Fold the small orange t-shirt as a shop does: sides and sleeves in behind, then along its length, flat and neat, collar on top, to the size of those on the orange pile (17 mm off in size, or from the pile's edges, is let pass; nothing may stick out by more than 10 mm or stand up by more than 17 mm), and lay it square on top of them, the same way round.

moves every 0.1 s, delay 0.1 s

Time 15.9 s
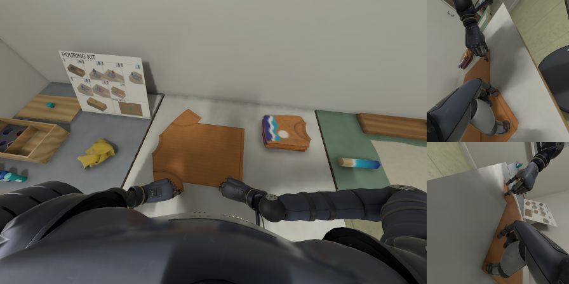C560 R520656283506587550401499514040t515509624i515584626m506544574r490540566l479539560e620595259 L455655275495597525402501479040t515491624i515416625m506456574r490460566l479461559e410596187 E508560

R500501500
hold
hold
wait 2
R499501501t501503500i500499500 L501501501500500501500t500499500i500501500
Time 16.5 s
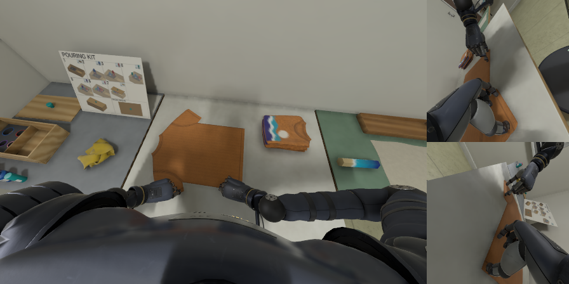C560 R520656283506587550401499514040t514509624i515584626m506544574r490540566l479539560e619595259 L455655276496597525402501479040t515491624i515416625m506456574r490460566l479461559e410596187 E508560

R497501501500500499500t501514499i501488499m500500498r500500499l500500499 L502501501t501487499i501514499m500500499r500500499l500500499
R497501501t502529496i502473496m500500497r500500497l500500497 L503501501500500501500t502471496i502528495m500500497r500500497l501500497
R497501501t504542488i504460488m500500497l501500497 L503501501t504458489i505541488
R498501501t504535488i504467488m500500497r500500497e497501505 L503501500t503465489i504532489m500500497r500500497
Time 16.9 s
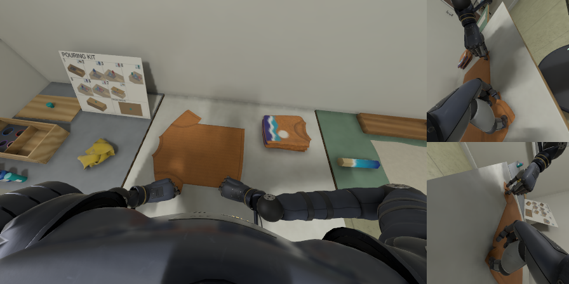C560 R519656283507586550401500514013t515527623i516567624m506544572r490540564l478539558e618596260 L456656276494597525402500479013t516473623i516435623m506456572r490460564l479461558e411597187 E508560

R497500500t502519493i503482493r500500498l501500498 L502500500t502481493i501517493m500500497l500500498
R497499500t501507498i501494498m500500499r500500499l500500499 L502500500t500494498i499506498m500500499l500500499
R497500500t500493503i500506503m500500502r500500502l500500502 L503500501t500507503i499492504m500500502r500500502l500500502
R498500501t499483504i498516504r500501503l500499502 L503500501t500517504i498483505m500501504l500501502
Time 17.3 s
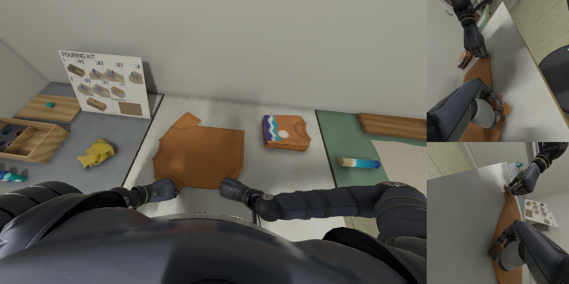C560 R518656283507586550401500514000t516540620i517556621m506544570r490540562l479539556e617596262 L457655276494597525402500479000t515461620i517446620m506456570r490460562l479461556e412598188 E508560

R498500501t499483504i498515504r500501503l500499502 L503500501t499516504l500501502
R497500500t499487503i498514503m500500502r500500502l500500502 L503500501t500514503i498486503m500500502r500500502l500500502
R497501500t500495502i499505502m500500502 L502501500t500506502i498493502r500500502
R497501501t501507500i500498500 L502501501
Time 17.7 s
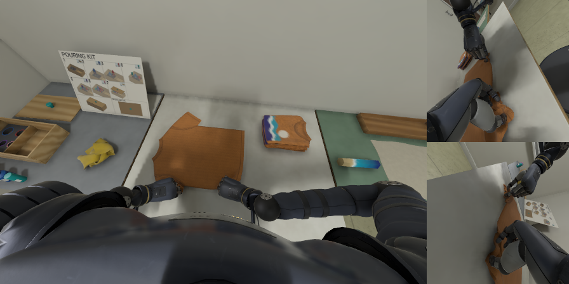C560 R517655283507586550401500514019t514523624i515571625m506544573r490541565l479539559e616597262 L458655276494597526402500480019t515478624i515430625m506457574r490460565l478461559e413599188 E508560

R498501501t502516497i502489498m500500498r500500498l500501498 L503502501t500500501
Rt502521495i502483496m500500497r500500497l501500497 Lt500498500i500499500
Rt501512497i501490497m500500497 Lt500496500
R500501500t500502500i500498500m500500497r500500497l501501498 Lt500495499i501500500
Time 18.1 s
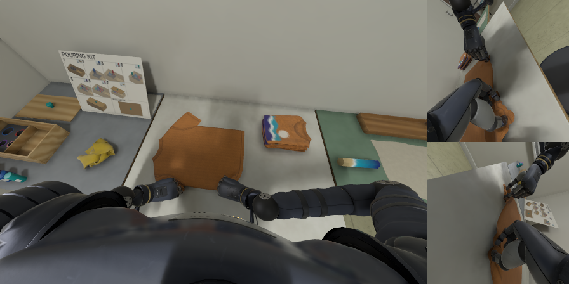C560 R516656284507586550401500514000t516539622i516559623m507544571r490540564l479539557e615597263 L459655276495597526402500480022t514480625i514429626m506457574r490460566l478461559e414599188 E508560

Rt500497501i500503501m500500497r500500497l500500498 Lt501495499i500501500
Rt500496502i500504502m500500497l500500498 Lt501495499
Ri499504501r499501498l500501498 Li500501500
Rt500497501i499504501r499501499l500501500 Li501502500
